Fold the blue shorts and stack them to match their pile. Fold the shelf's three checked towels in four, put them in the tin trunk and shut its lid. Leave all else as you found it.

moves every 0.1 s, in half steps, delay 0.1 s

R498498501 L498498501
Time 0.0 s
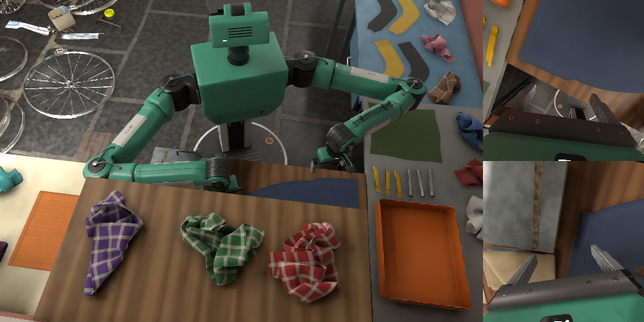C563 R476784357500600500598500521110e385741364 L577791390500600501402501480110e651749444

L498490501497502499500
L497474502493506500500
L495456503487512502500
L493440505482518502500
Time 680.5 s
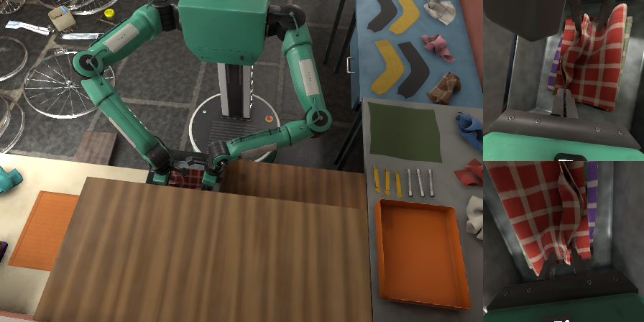C563 R420814387500600498485498401031e366713449 L456808375465590474515532593003e563756420

R498500494
R499500496500500500506
R499500496
R499500496500500500506
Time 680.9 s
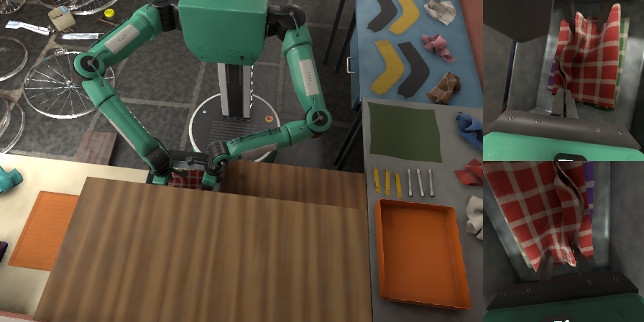C563 R420814386500600499485498401043e367714449 L456808375465590474515532593003e563756420

R499500496
R499500496500502500504
R501500497
hold
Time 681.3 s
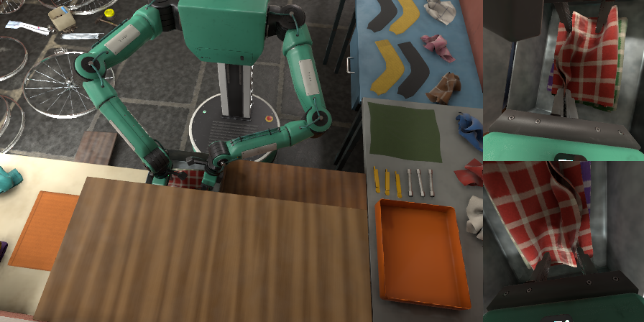C563 R419815384500600499484499401053e368715448 L456808375465590474515532593003e563757420

hold
R501500502
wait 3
R501494502491498501500
R501490502482498502500
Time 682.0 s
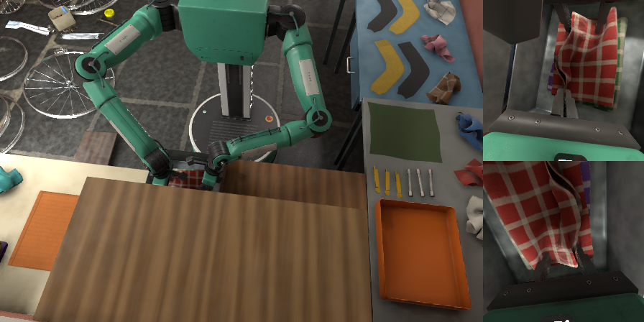C563 R420815384500600498484498401053e368715448 L456808375465590474515532593003e563757420

R501490502481500504500
R499492503482500502500
R501492497487500502500
R500492493493500500509
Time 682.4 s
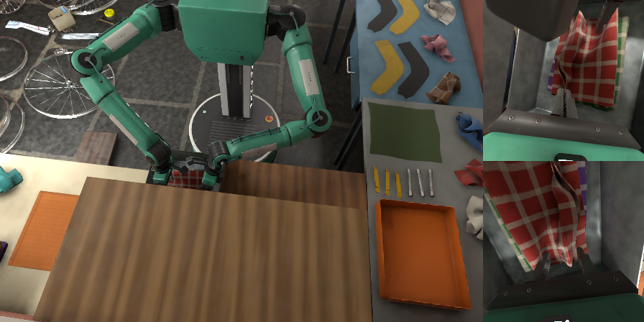C563 R420813384498599485485484402053e366712450 L456808375465590474515532593003e563757420

R500494493
R500496493498500501509
R500496493
R499496491500500500509
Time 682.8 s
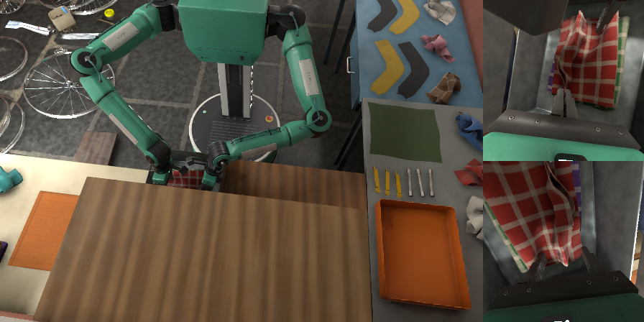C563 R420812382497598482485482403071e366711450 L456808375465590474515532593003e563757420

R498496494
R499496496500500500506
hold
hold
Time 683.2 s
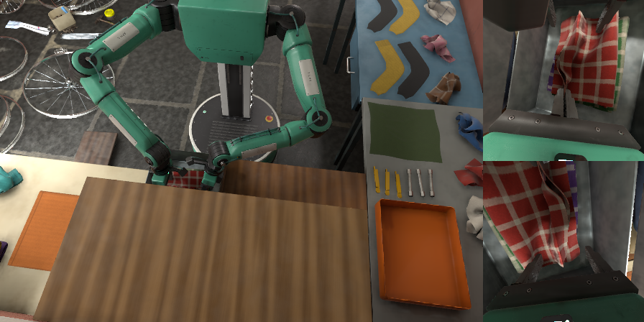C563 R419812380497598482485482403086e366711450 L456808375465590474515532593003e563756420

hold
R501496502 L500498500500500500517
R501494502
R499492503 L500496500
R499490503498500501500 L501496497
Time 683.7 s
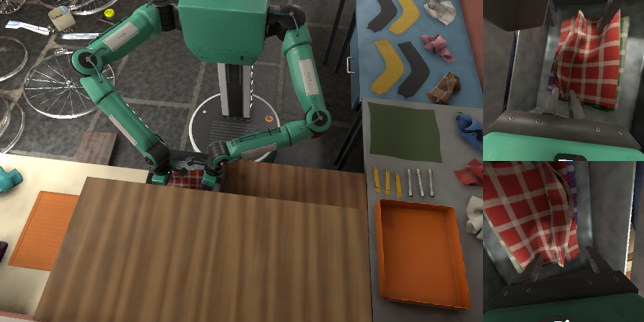C563 R419812380497598482485482403086e366711450 L456808375465590475515532594020e563756420

R501488504 L501496497
R501488504497500499500 L501494497
R501488504497500499500 L501484497
R501488502 L499474498
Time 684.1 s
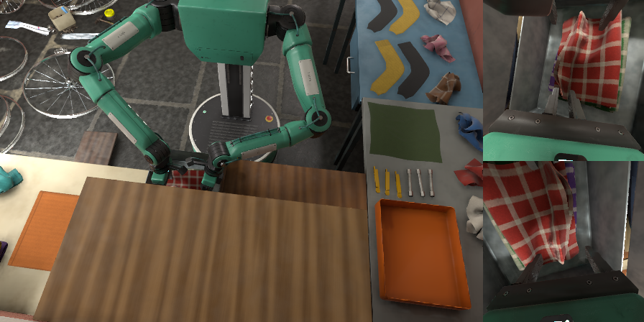C563 R419810381497598481485481403086e365710451 L456808374465590474515532593020e563756420

R501488502498500501500 L501462497e497478492
R501488504 L502452496500500500505e499472491
R501488504498500501500 L505446504504500502500
R501488504497500499496 L509446513509502503506
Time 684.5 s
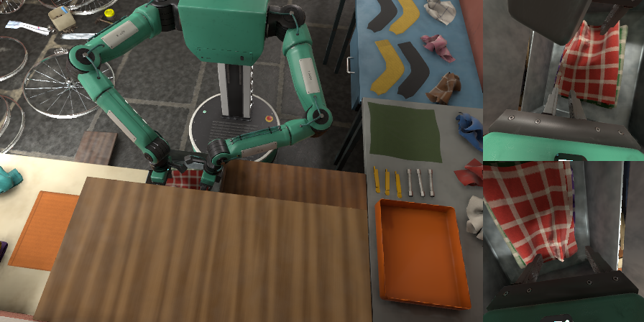C563 R419808381497598480485480403086e365708451 L456801373465590474515532593025e563752418

R501488504 L510446515513502505500
R501488504500500500494 L511448517513502505503
R501488504 L511450519513502505500
R499488506500500500495 L511450519513502505500
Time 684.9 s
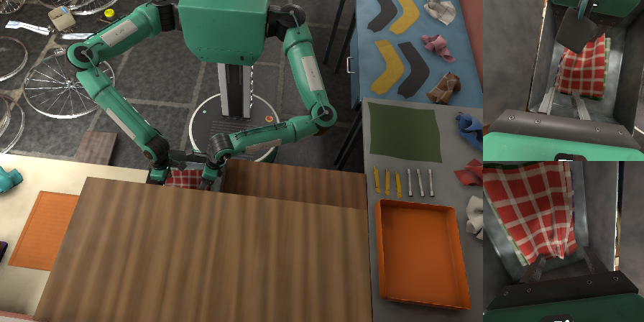C563 R419805382497598479485479403077e364707452 L458789376462591482515525596034e566748418

R499488506 L512448521513502505500
R499490506500500500463 L511450524513502505500
R499492506 L509456523513502505500
R499492506500500500460 L508462519512500504500e507486500
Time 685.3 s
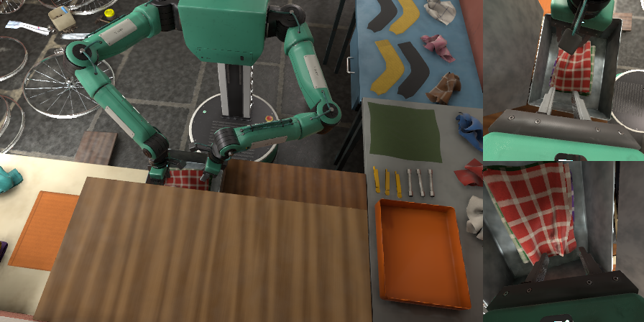C563 R419803382497598479485479403051e363706453 L460779380458590492515516598034e568745418

R501494504500500500465 L507470514509500503500
R501496504 L505478511
L502490506503500501500
hold
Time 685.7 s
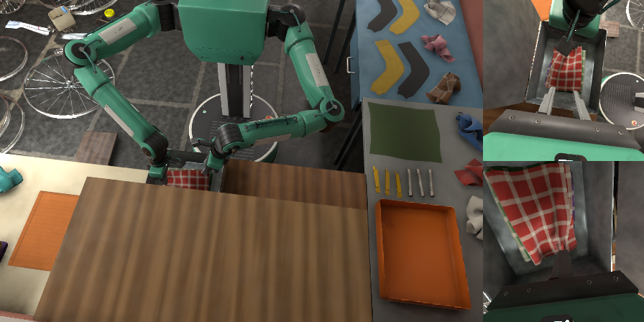C563 R419802383497598479485479403000e363705453 L462773383456590498515510598034e570743418

hold
hold
R500500500
R500504500
R501508497
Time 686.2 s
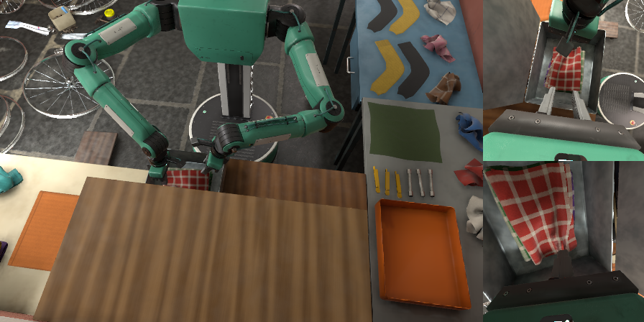C563 R419803383497598479485479403000e363705453 L462772383456590499515509598034e570742418

R501510497
R501512494
R501512494
R501512497
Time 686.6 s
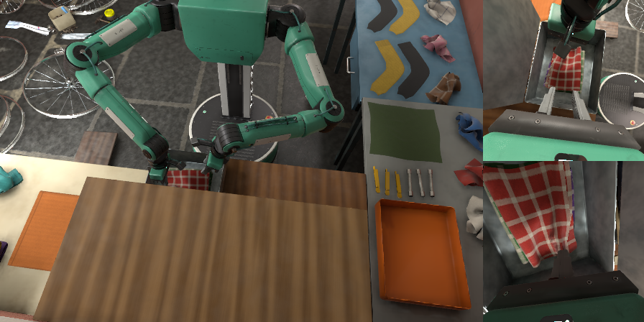C563 R419805382497598479485479403000e364707452 L462772383456590499515509598034e570742418

R500512500e508504494
R501512502e508504494
R501512502
R501514504
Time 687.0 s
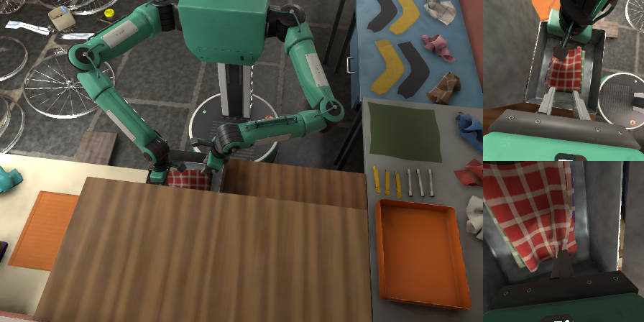C563 R419808381497598479485479403000e365708451 L462772383456590499515509598034e570743418

R501514504
R501512502
R500510500
R499508496
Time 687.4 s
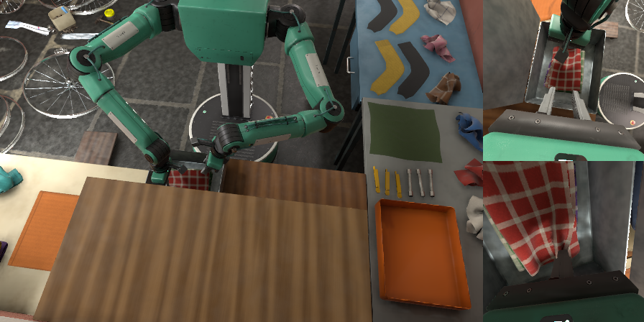C563 R419811381497598479485479403000e365710451 L461772383456590499515509598034e570743418

R499506491
R499504488
R499504488
R499502488
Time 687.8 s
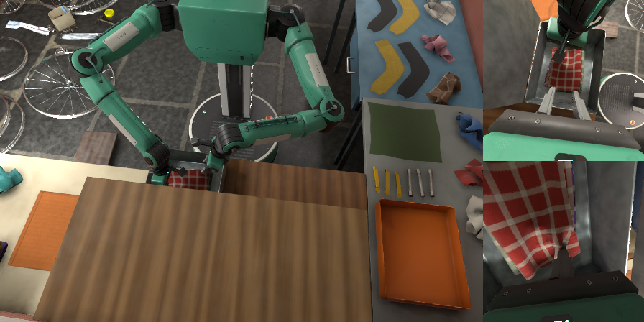C563 R418813379497598479485479403000e366711450 L462772383456590499515509598034e570743418

R498500489
R498500494
R499500496
hold
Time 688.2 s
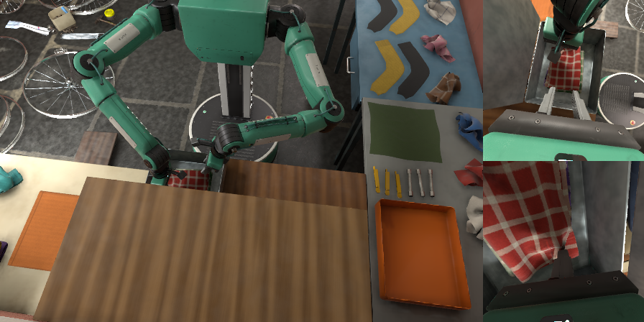C563 R418814377497598479485479403000e367713449 L462772383456590499515509598034e570743418

hold
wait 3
R499492503
R499484503498500501510
R501474504498500501506
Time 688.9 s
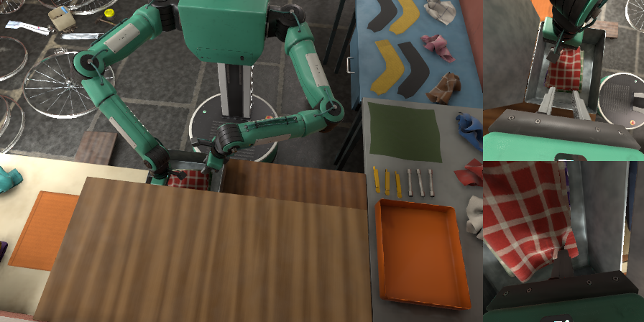C563 R418813377497598479485479403000e367713449 L462772383456590499515509598034e570743418

R503466508
R505464511500500500505
R503464512500500500512
R503464512
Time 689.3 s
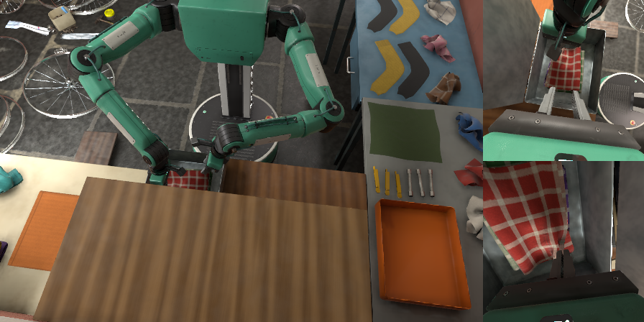C563 R418807378497598479485479403009e366709451 L462772383456590499515509598034e570743418

R503466512500500500504
R502468511
R502474511
R503480508
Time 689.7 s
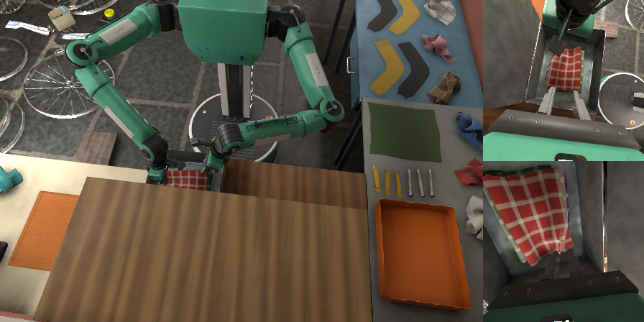C563 R419800380497598479485478403018e364705453 L462772383456590499515509598034e570743418

R503484505e504490499
hold
hold
hold
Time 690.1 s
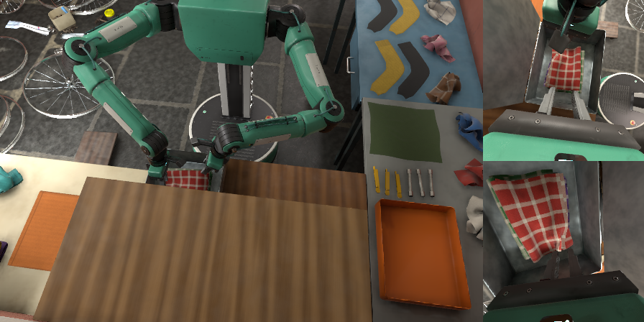C563 R419797381497598479485478403018e364702453 L462772383456590499515509598034e570742418

R499498503
R499500503500500500504
R499504503502500499500
R499512503504500499505
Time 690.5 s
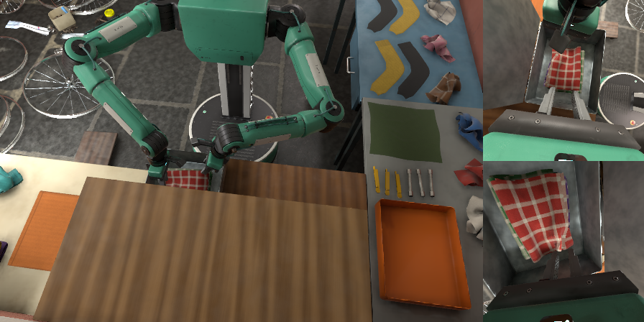C563 R419797381497598479485479403022e364702453 L461772383456590499515509598034e570743418

R499522503504500499500
R499528503504500499504
R499530503507500500500
R499530503507500500500
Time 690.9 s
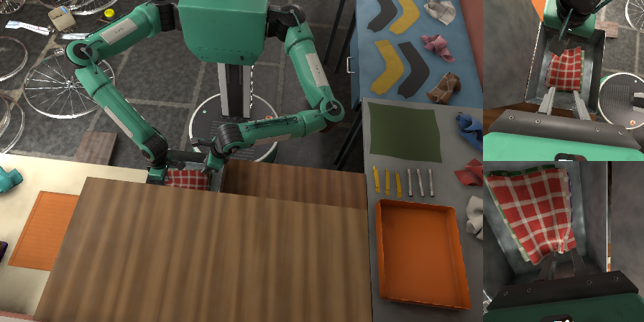C563 R419802381497598482485482403031e364706452 L462772383456590499515509598034e570743418

R499530503
R499530503502500499500
R501526502
R501522502
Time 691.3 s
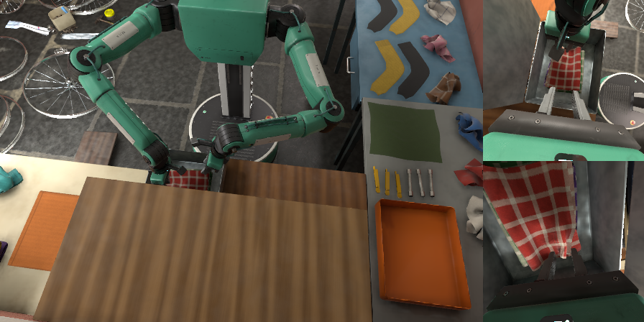C563 R419809381498599486485486402031e366710450 L462772383456590499515509598034e570742418

R501518502
R501510502
R501504502
hold
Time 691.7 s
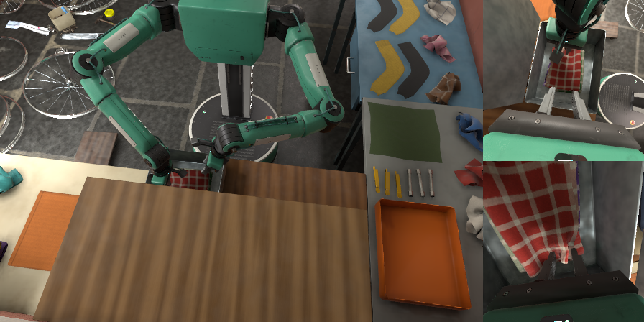C563 R419813381498599486485486402031e366713450 L462772383456590499515509598034e570742418

hold
R499498503500500500491
hold
hold
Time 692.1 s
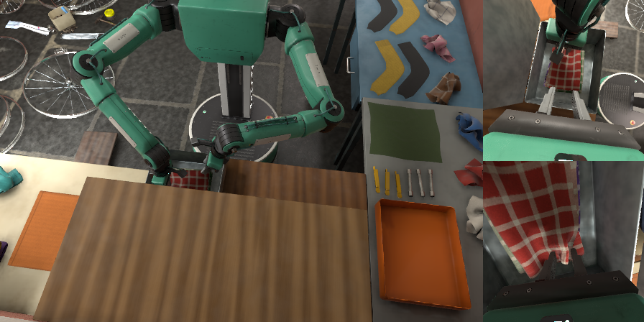C563 R419813381498599486485486402022e366713450 L462772383456590499515509598034e570742418

hold
R501498502500500500491
hold
hold
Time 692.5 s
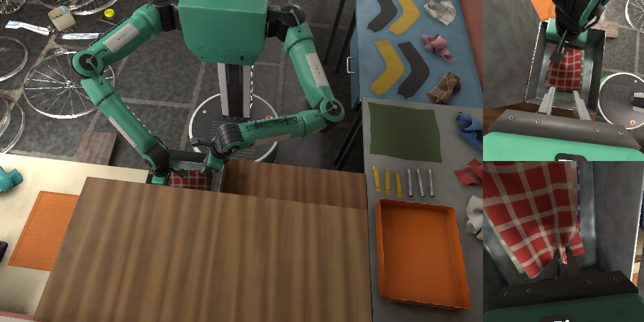C563 R419813381498599486485486402013e366713450 L462772383456590499515509598034e570742418

hold
R499498503500500500493
hold
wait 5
R501494502
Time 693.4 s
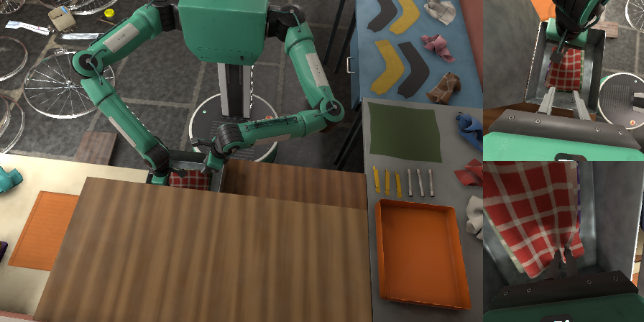C563 R419813381498599486485486402009e366713450 L462772383456590499515509598034e570742418

R501488502
R501482502
R501478502
R501474502
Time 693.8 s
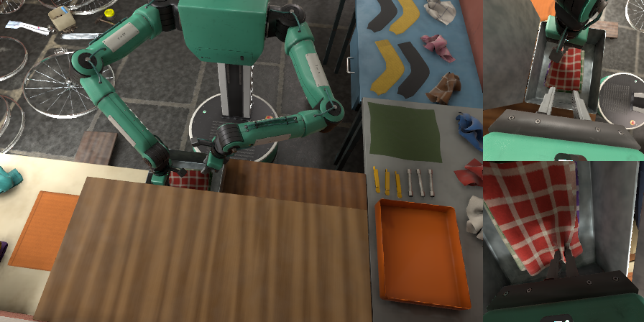C563 R419811381498599486485486402009e366712450 L462772383456590499515509598034e570742418

R502476503e504486499
R501478504
R501480504
R502484503
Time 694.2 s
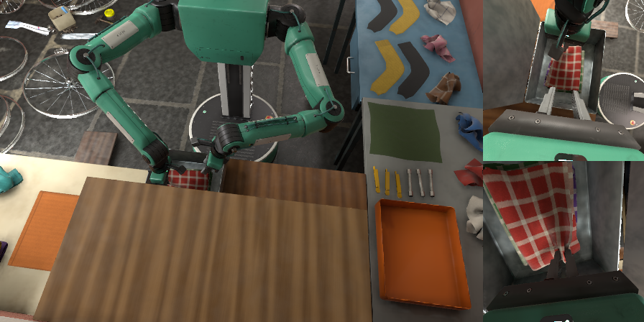C563 R419806381498599486485486402009e366709451 L462772383456590499515509598034e570742418

R502490503
hold
hold
hold
R499496496494500502540
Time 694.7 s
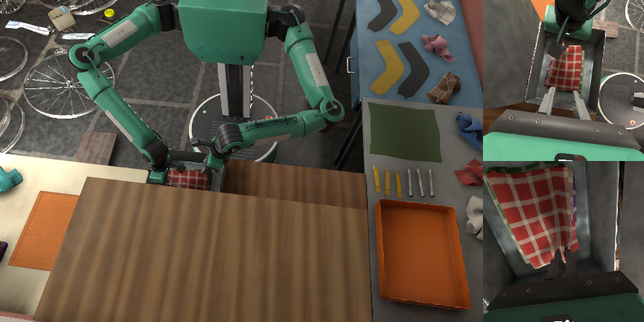C563 R419805382498599486485486402009e365707451 L462772383456590499515509598034e570742418

R499492488489500502540
R498490487487500502540
R498488487488500501529
R498488489491500501500
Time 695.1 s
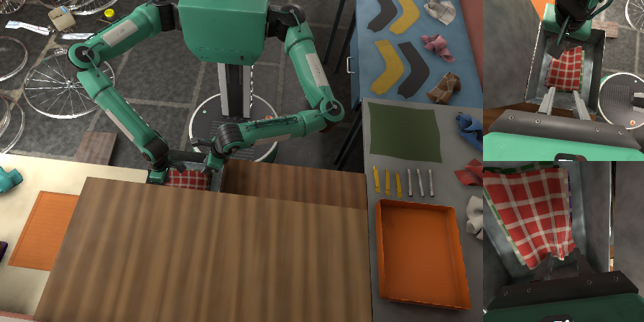C563 R419804379497598480485480403049e365706452 L462772383456590499515509598034e570742418

R500488493
R500484500
R501478504
R501468509503500501500
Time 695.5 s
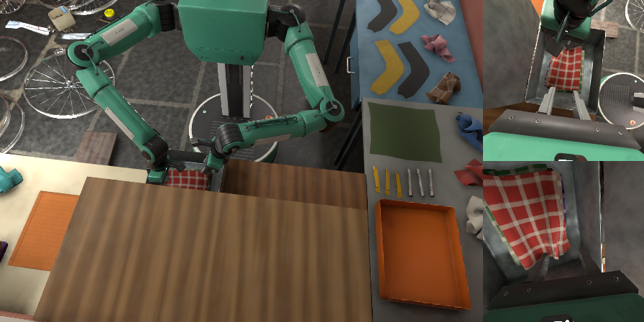C563 R419802378497597476485476404060e365705452 L462772383456590499515509598034e570742418

R501460512504500499492
R500456517506500498500
R500460522509500499482
R501466523509500499500
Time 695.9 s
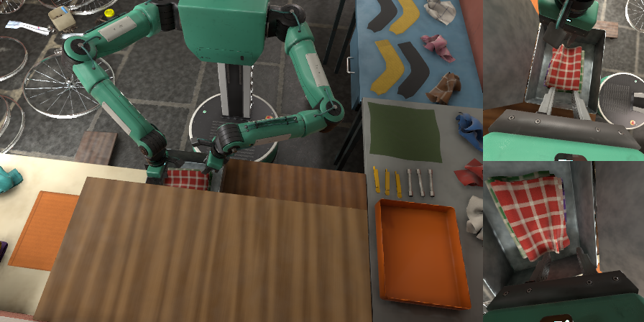C563 R419794380497598479485479403052e363702454 L462772383456590499515509598034e570742418

R501472523507500500495
R501480519507500500500
R502484513
hold
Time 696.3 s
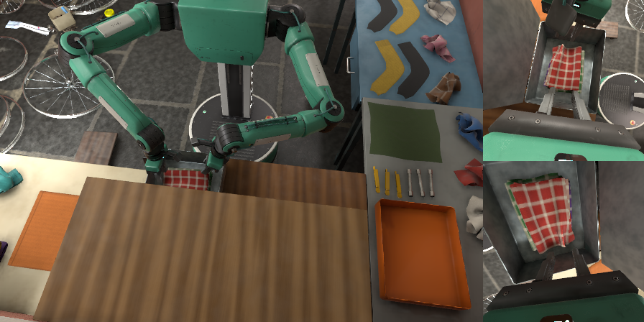C563 R419788384498599485485485402036e362699456 L462772383456590499515509598034e570742418

hold
R499498503
hold
R499496503502500499500 L502498503
R499486506505502494500e498500501 L509496506
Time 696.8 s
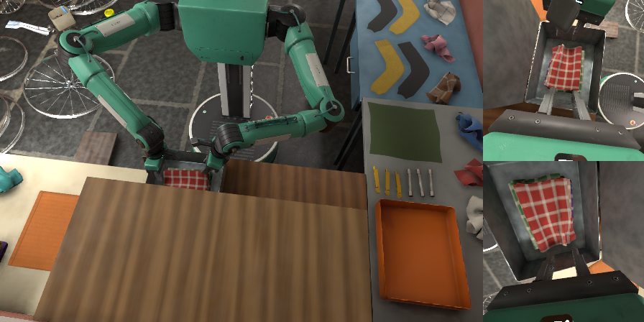C563 R419787385498599486485485402036e362698457 L462772383456590499515509598034e570742418

R496474508509504489500e490498510 L520492511
R492460513512504482500 L532490515501500497500
R491452518518506476500 L540488519501500494500
R489446520521506474500 L542486520501500494500
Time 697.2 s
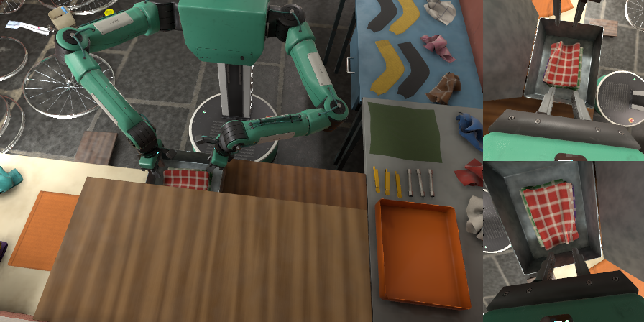C563 R417781387508599493481495402036e359698459 L467771385457590499515508599034e573742419

R489446520521506474500 L542488520501500494500
R491444518521506474500 L544488518501500494500
R490444517519508475500 L542488520501500494500
R488448518519508475500 L543486521501500494500
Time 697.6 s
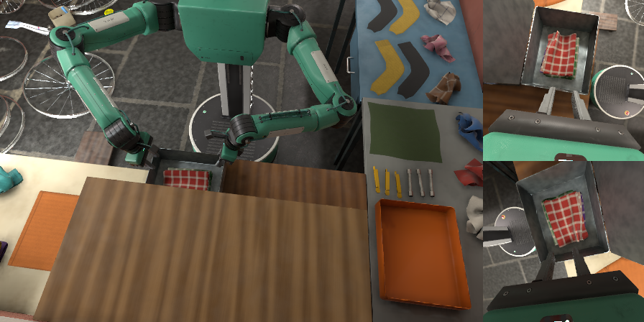C563 R415769390527596507477514404036e352700464 L476769388461592499515507599034e580741421

R489452520521508474500 L543486521501500494500
R489460520521506474500e488512508 L542488520e531486513
R489464520521506474500 L544488518502500496500
R489466520521508474500 L545488520501500494500
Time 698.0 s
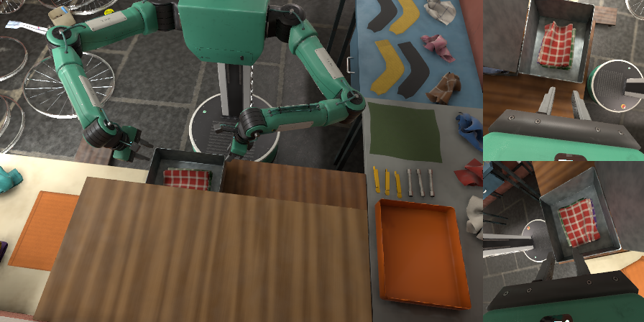C563 R413760394546587519476532408036e348703467 L485766392464593500515506599034e588738424

R489466520521508474500 L542488520501500494500
R489466520519506475500 L542488520501500494500
R486464519518506473500 L544486518501500494500
R489462520518506473500 L543486521501500494500
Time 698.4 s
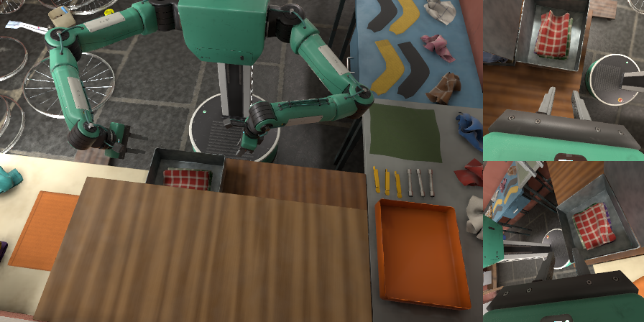C563 R410753398563573528480550416036e345706470 L494764396468595500515505599034e595736428

R489464520521508474500 L543488521501500494500
R488464518521508474500 L542488520501500494500
R488464518521506474500 L544488518501500494500
R485464517521506474500 L544488518502500496500
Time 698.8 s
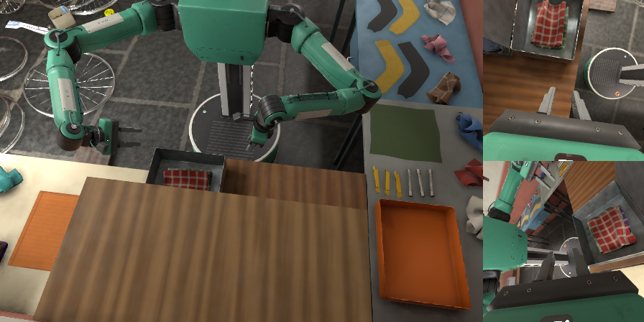C563 R407745401577554533487565425036e342711473 L503761400471596501515504599034e601734432

R486462519521506474500e491514511 L543488521502500496500
R487462516519508475500e491510511 L543488521501500494500
R487460516519508475500 L542488520501500494500
R485462517521506474500 L542488520501500494500
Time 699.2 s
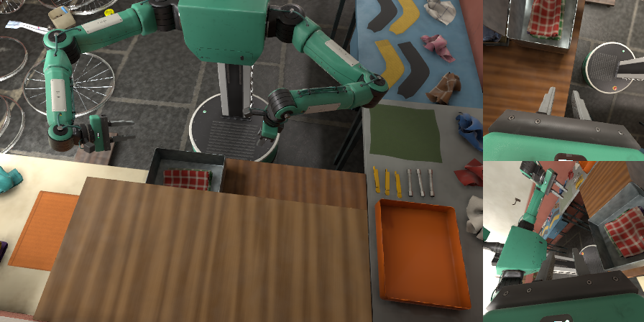C563 R404737404588533535496577436036e339714476 L513759404475597502515502599034e608733437

R484464516521506474500 L542488520501500494500
R486466515518506476500 L541488518501500494500
R489470512514506478500 L533488516
R492478510511504485500 L525490512501500497500
